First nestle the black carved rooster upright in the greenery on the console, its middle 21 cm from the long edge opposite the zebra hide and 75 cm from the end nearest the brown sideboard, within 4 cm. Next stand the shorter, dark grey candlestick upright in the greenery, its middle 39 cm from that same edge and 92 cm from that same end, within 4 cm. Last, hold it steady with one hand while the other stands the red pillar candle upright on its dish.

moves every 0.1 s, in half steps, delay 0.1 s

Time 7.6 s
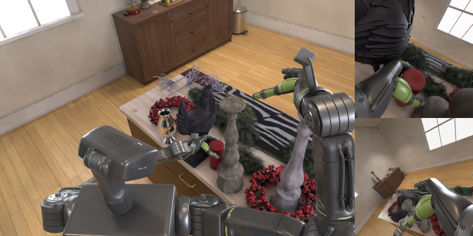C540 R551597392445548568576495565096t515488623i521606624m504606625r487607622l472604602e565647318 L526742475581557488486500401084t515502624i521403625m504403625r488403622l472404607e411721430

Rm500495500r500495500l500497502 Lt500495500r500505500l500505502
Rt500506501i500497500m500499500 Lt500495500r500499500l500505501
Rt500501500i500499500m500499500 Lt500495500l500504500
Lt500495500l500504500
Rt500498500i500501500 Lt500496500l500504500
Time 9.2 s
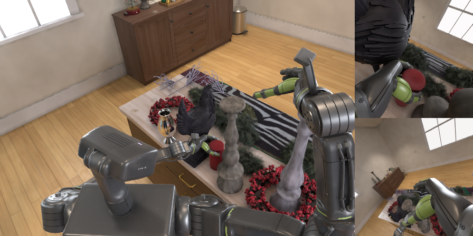C540 R551597392445548568576495565092t515493625i521600625m504601625r488601622l472601604e565647318 L526742475581557488486500401065t515485624i521407625m504404625r487405621l472408608e411721430

Lt503464490i499521500m500514499l500502501
Li500521500l500504501
R494500502500498500500 L494494495
R486508515499492498500 L481484484e480494510
R475518533497484500500 L466474473e458488518
R459530552496474501500 L450466462502504499500
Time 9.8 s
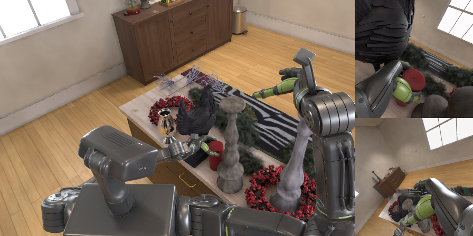C540 R550598394444549567575495566092t515493625i521600625m504601625r488601622l472601604e566648319 L525742473581558488486500401063t515485625i521408625m504406625r487405622l472412609e409721431

R446542561496466501500 L438464451502506499500
R437548560496464501500 L429462443500508500500
R434550552498462501500 L425458438500510500500
R429552542500462503500 L423456435500510500500e426502494
R425552532501464504500 L422454436500510500500e426502489
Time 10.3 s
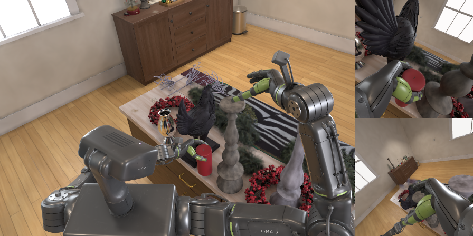C540 R536610408426550545551498586092t515493625i521600625m504601625r488601622l472601604e573653330 L508734460580557484481500402063t515485625i521408625m504406625r487405622l472412609e390721432

R423552523502464506500 L417450447500510500500e423488492
R420554519503464508500 L414446459e418474495
R416556514505464506500 L410440474e418464495
R415558509507466507500 L407438488e414456493
R415562509509466509500 L407436505502498499500e416450489
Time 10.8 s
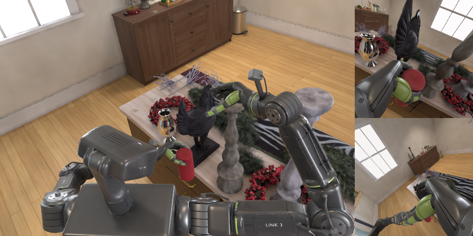C540 R517623414414546521523499597092t515493625i521600625m504601625r488601622l472601604e579663341 L489723448579557480476499403063t515485625i521408625m504406625r487406622l472412609e368718430

R418566513510466510500 L410434516502496499500e419446484
R424572521512470513500 L412432522502494499500e423442479
R433572526515474517500 L416434524502494499500
R448562527513482515500 L430446519500496500500
R462550525511488515500 L444454511500496500500
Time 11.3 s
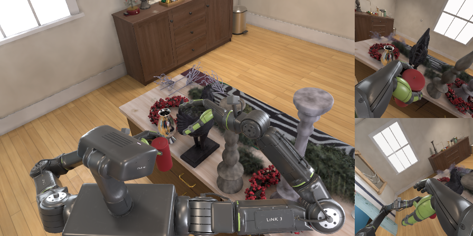C540 R493643418406534496491488599092t515493625i521600625m504601625r488601622l472601604e582677352 L463706452580557484480500402063t515485625i520408625m504406625r487406622l472412609e347704425

R469544525511490515500 L451458508
R469552532511494519500e498542528 L444452508502496499500
R463568544514496527500e489596560 L430440509502496499500
R454578553515498531500 L420432509501496502500
R451584555512504533500 L417424505
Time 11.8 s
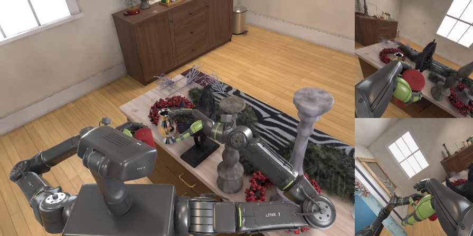C540 R483658427402517490486474596092t515493625i521600625m504601625r488601622l472601604e581690360 L447694455581557487484500401063t515485625i520408625m504406625r487406622l472412609e335694417

R451584548509510533500 L418422500500498500500
R450584544507516530500 L421420493
R450584541504522526500 L423420489
R448586537502526526500e459556532 L425420488
R449584535499528523500e452560532 L427422491
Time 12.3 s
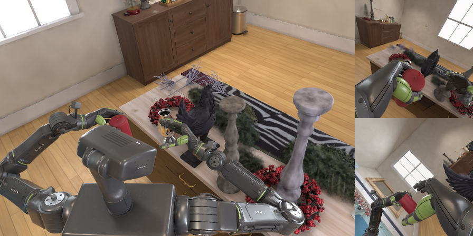C540 R470680442401489501505465593092t515493625i521600625m504601625r488601622l472601604e569719372 L426674456581557488486500401063t515485625i520408625m504406625r487406622l472412609e324684404

R446584531496530518500e437570526 L430426492
R447582529492534516500 L443436492
R449576525491534511500 L458452493
R455570523490534510500 L476470495
R462562523490536507500 L492486496
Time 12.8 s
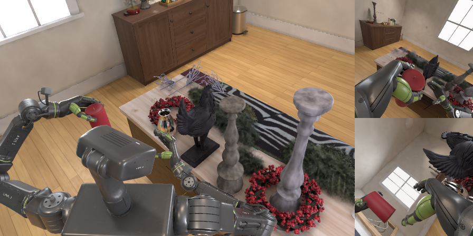C540 R455702451408473530537472588092t515493625i521600625m504601625r488601622l472601604e551738377 L409657454581557488486500401063t515485625i520408625m504406625r487406622l472412609e321679398

R469558522489536505500 L502494496
R475554523488534504500
R482548523488534504500
R490544524487534502500
R499542526488536501500
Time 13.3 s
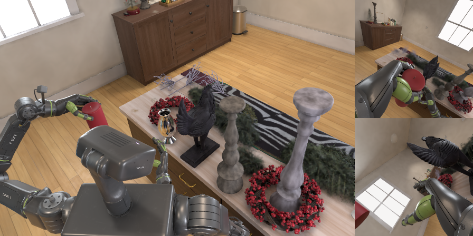C540 R447718459425473560565482574092t515493625i521600625m504601625r488601622l472601604e528752374 L407656454581557488486500401063t515485625i520408625m504406625r487406622l472412609e321679398

R506540528488536501500
R514538529488534501500
R521534529488534501500
R528534529488536501500
R535534529488536501500
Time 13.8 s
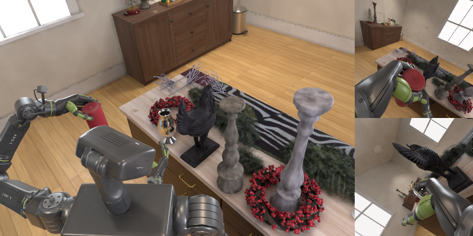C540 R449729468448481583586490551092t515493625i521600625m504601625r488601622l472601604e511757372 L407656454581557488486500401063t515485625i520408625m504406625r487406622l472412609e321679398

R543532528488536501500e460500509
R549530526488536501500e463498514
R553528526490536503500e466496515
R556526523490536503500e479492525
R560524521491536504500e490490534
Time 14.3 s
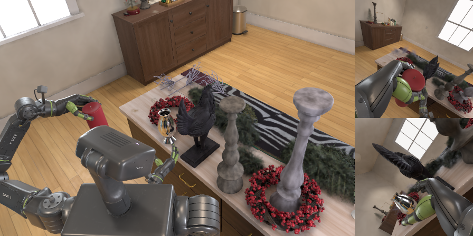C540 R462739477479490597598494520092t515493625i521600625m504601625r488601622l472601604e500757374 L407656454581557488486500401063t515485625i520408625m504406625r487406622l472412609e321679398

R563524519491534504500e498488538
R568524515492536503500e500488537
R571522513492536503500e504486539
R571520510494536505500e503486538
R569516507494534505500e498488528
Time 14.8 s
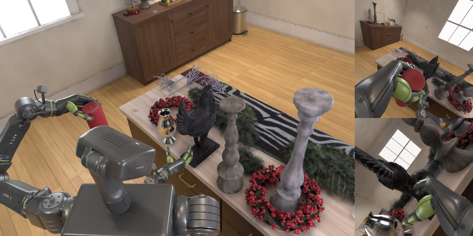C540 R481746482513498599599498487092t515493625i521600625m504601625r488601622l472601604e500753384 L407656454581557488486500401063t515485625i520408625m504406625r487406622l472412609e321679398

R558512502495528504500e496490522
R544508500498522504500e501490519
R530506498500514503500
R514502499498506501500
R503498498
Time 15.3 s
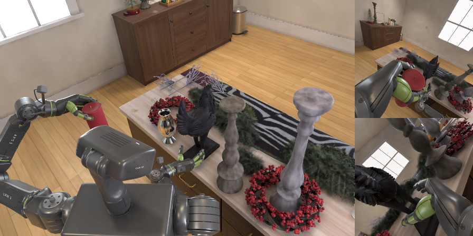C540 R495750483535502594594500465092t515493625i521600625m504601625r488601622l472601604e500751390 L407656454581557488486500401063t515485625i520408625m504406625r487406622l472412609e321679398

R500496497
hold
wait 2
R503496498 L505494496
R505496496 L506494495
hold
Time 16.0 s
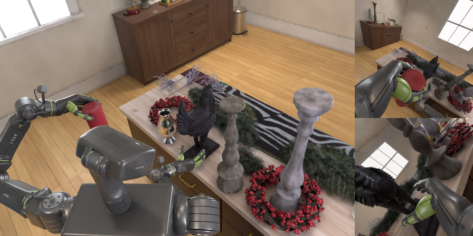C540 R496750483536503593593500464092t515493625i521600625m504601625r488601622l472601604e500751390 L408655454581557488486500401063t515485625i520408625m504406625r487406622l472412609e321679398

hold
hold
R507500517500512500500t500502500i500498500m500499500r500497500l500497501e486482532
R515502538500522500500t500510502i500494501m500497500e475462565
R522502551501524502500t500504501i500497501m500498500e473448579
R526502553501522502500t500513501i500493501m500496500e476442576
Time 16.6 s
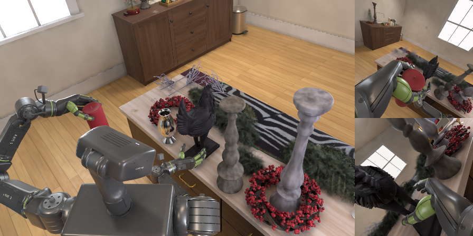C540 R497750487543503590590499457088t515496625i521598626m504600625r488599622l472598605e498747396 L408655454581557488486500401063t515485625i520408625m504406625r487406622l472412609e321679398

R528498549500514500500t500499500i500499500m500499500e482446564
R532498544498506501500t500507500i500496500m500497500e492454550
R530498538498502501500t500492498i500504499m500501500e495458541
R527496534e493462535
R523498528t500493498m500501500e490468527
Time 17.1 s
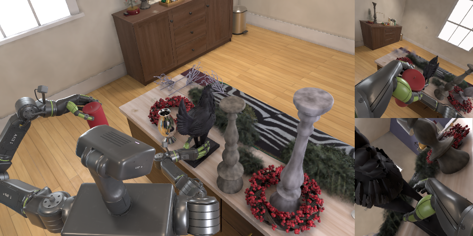C540 R505751500553502585585500447078t515502626i521593626m504596625r488598622l472598605e494734412 L408655454581557488486500401063t515485625i520408625m504406625r487406622l472412609e321679398

R516498523t500497499e486474522
R508496511t500499500e491484514
R504496502
hold
hold
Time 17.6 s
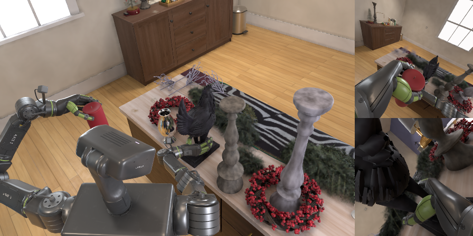C540 R508751506553503585585500447086t515496624i521597625m504597625r488598622l472598605e493729417 L408655454581557488486500401063t515485625i520408625m504406625r487406622l472412609e321679398

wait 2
Rt500505500i500495500m500495500r500495500l501484504
hold
Rt500505500m500495500r500495500
Rt500505500i500496500m500495500r500495500l500493501
Rt500505500i500495500m500495500r500495500l500499500
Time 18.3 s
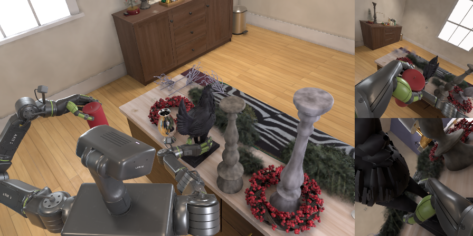C540 R508751506553503585585500447077t515501624i521592625m504593625r488593622l473583609e493729417 L408655454581557488486500401063t515485625i520408625m504406625r487406622l472412609e321679398

Rt500505500m500495500r500495500
Rt500499500i500495500m500495500r500495500l500501500
Ri500501500m500495500r500495500
Ri500501500m500495500r500495500 Li500519500r501504500l500499500
Rm500495500r500495500
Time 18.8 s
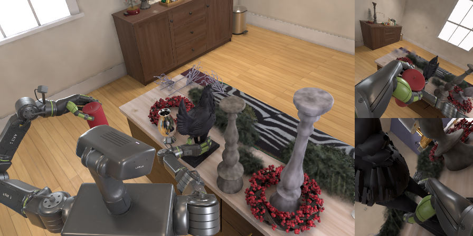C540 R508751506553503585585499447068t515503624i521587625m504586625r488586622l473583609e493729417 L408655454581557488486500401063t515485625i520408625m504406625r487406622l472412609e321679398

Rm500495500r500495500
Rm500495500r500495500
Rm500495500r500495500 Lr501505500l500501500
Rm500495500r500495500
Rm500495500r500495500
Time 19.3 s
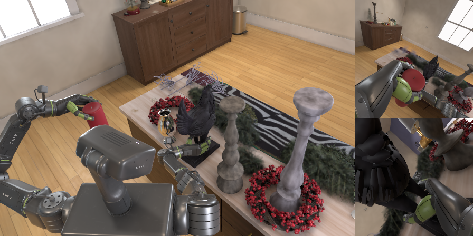C540 R508751506553503585585499447066t515502624i521588625m504578625r488579622l473583609e493729417 L408655454581557488486500401063t515485625i520408625m504406625r487405622l472411609e321679398

Rm500495500r500495500
Rm500495500r500495500
Rm500495500r500495500
Rm500495500r500495500
Rm500495500r500495500
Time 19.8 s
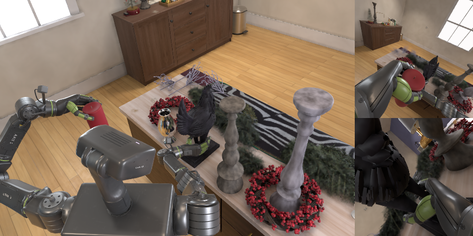C540 R508751506553503585585499447062t515502624i521588625m504570625r488570622l473583609e493729417 L408655454581557488486500401063t515485625i520408625m504406625r487406621l472412609e321679398

Rm500495500r500495500
Rm500495500r500495500
Rm500495500r500495500
Rm500495500r499500500
Rm500495500r500501500
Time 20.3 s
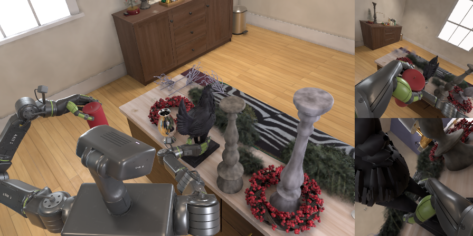C540 R509751506553503585585499447058t515502624i521588625m504562625r488564622l473583609e493729417 L408655454581557488486500401063t515485625i520408625m504406625r487406621l472412609e321679398

Rm500495500
Rm500495500
Rm500495500
Rt500509500i500496500m500499499r500502500
Rt501525499i500489500m500496497l500499500
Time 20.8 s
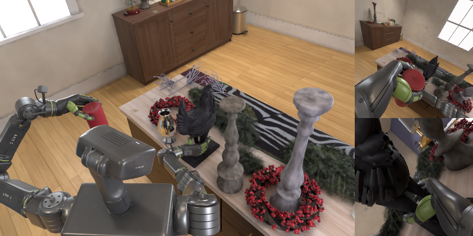C540 R509751506553503585585499447055t515502624i521588625m504556626r488565622l473583609e493729417 L408655454581557488486500401063t515485625i520408625m504406625r487406621l472412609e321679398

Rt502538495i500482499m500493495r500502500l500498500
Rt502536494i500483498m500491495l500497500
Rt501537492i500481497m501486495r500493498l500495501
Rt501534493i501484498m501487497r500492497l500494501
R509488491i501487499
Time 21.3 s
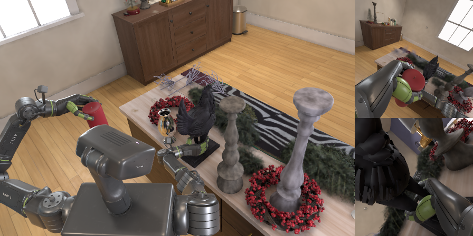C540 R508751506553503585585499447037t517513623i519578624m504553623r488566622l473583609e493729417 L408656454581557488486500401063t515485625i520408625m504406625r487406621l472412609e321679398

R518472487501502502500t500534493i501492500r500496499l499495501e536506499
R533464484502504499500e548508498
R552466487502508499500t501536493m501487494r500499500e544504500
R562474487501510502500
R566480489501512502500
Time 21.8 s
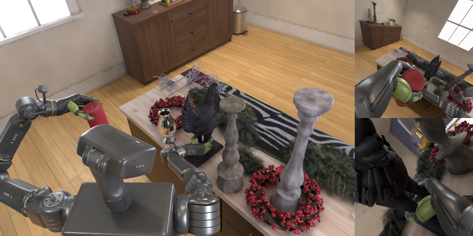C540 R513749504555503584584499445038t515511623i519575624m504553625r487562620l473582609e502731415 L408656454581557488486500401063t515485625i520408625m504406625r487406621l472412609e321679398

R563486491500514500500i501493499m498490496l499496500
R560492494502518499500
R550494501502516499500m498489496l499494501
R541498505500510500500i503492499r500499500l499494501
R533498511
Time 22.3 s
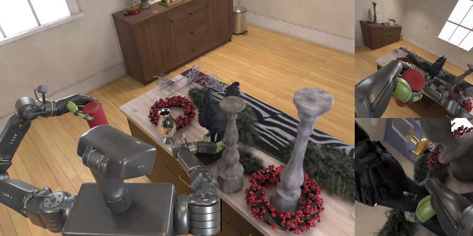C540 R531747502566502575575500434037t516512623i517575624m504553624r488561620l472580609e506729417 L408655454581557488486500401063t515485625i520408625m504406625r487406621l472412609e321679398

R530502511
R526502508499502498500t498535493i504491499m502488494r500499500l500497500
R517504503
hold
Rt497535493m502490496r500499500l500496500
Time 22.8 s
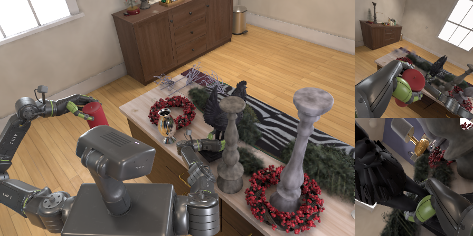C540 R537747505568502573573500432036t518512623i518575624m503552624r488560620l472579609e504725420 L408655454581557488486500401063t515485625i520408625m504406625r487406621l472412609e321679398

R504498495 Lt504463489i501519500m500513500r500505500l500499500
hold
Rt496535493i503492500r500499500l499496500
hold
Lr500506500l501501500
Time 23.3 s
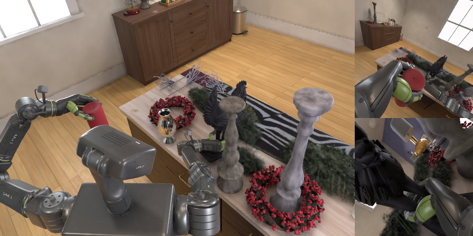C540 R537748505568502573573501432036t517512623i519574624m505552624r488560620l473578609e505726420 L408655454581557488486500401063t515485625i521408625m504406626r487406621l472411609e321679398

Rt495536493i503491499r500498500l499495500
R500496497
R500500497
R502504499
R503508498
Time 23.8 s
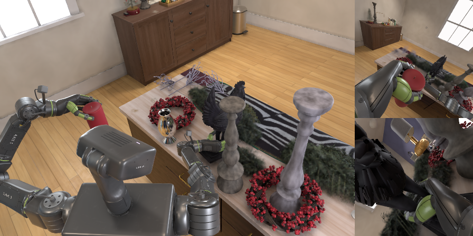C540 R537748505568501573573500432036t517511623i520574624m505552624r488559620l473577608e504726420 L408655454581557488486500401063t515485625i521408625m504406626r487406621l473412609e321679398

R503510498
R506512498
R507512500t494536493m500490497r501497499l500494501
R507510500
R503492498500500500500i501493500
